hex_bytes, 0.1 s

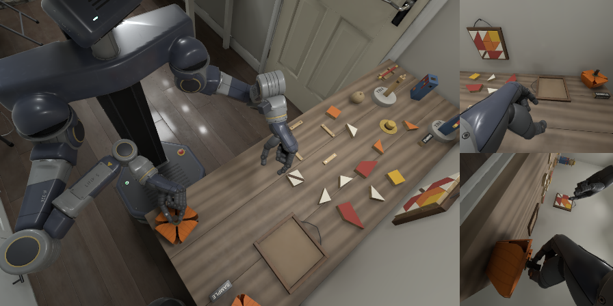R -99 713 159, 18 42 -89, 98 -4 18, 4, tips 15 31 124, 16 57 125, 7 44 66, -9 40 59, -21 40 53. L 180 634 299, -30 82 -49, -86 0 52, 24, tips 15 -21 124, 15 -75 126, 6 -44 74, -10 -40 66, -22 -39 60. Base. Camera 802, 7 88 47, 100 -8 0

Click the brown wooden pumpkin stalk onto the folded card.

7ED8027F4800800800FFF800800800800800800800800800800800800800800800800800800800800800C0A800800800800800800800800800800800800800800800800800800
